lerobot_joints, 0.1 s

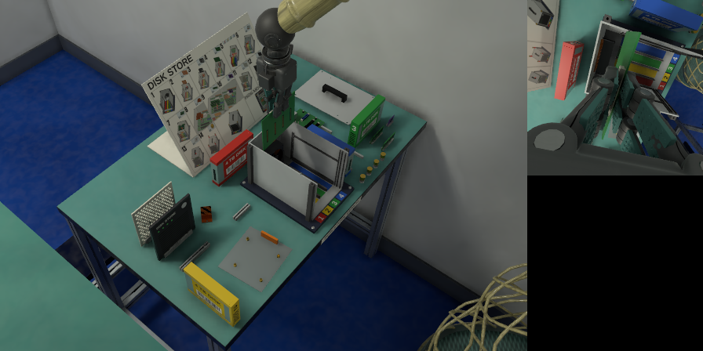R joints 142 9 -5 98 -9 -46 121, 763 -353 272, -4 -4 -100, -83 55 1, 6. Torso joints 695. Base. Camera 699 627 1187, 6 -63 -77, -99 -10 0
{"j1.pos": 142.0, "j2.pos": 9.1, "j3.pos": -4.9, "j4.pos": 97.5, "j5.pos": -9.3, "j6.pos": -45.9, "j7.pos": 120.6, "grip.pos": 5, "t1.pos": 695.2, "forward.pos": 0.0, "left.pos": 0.0, "turn_left.pos": 0.0}

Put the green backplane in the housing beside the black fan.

{"j1.pos": 141.6, "j2.pos": 8.9, "j3.pos": -4.9, "j4.pos": 97.5, "j5.pos": -9.2, "j6.pos": -45.6, "j7.pos": 120.7, "grip.pos": 0, "t1.pos": 695.3, "forward.pos": 0.0, "left.pos": 0.0, "turn_left.pos": 0.0}
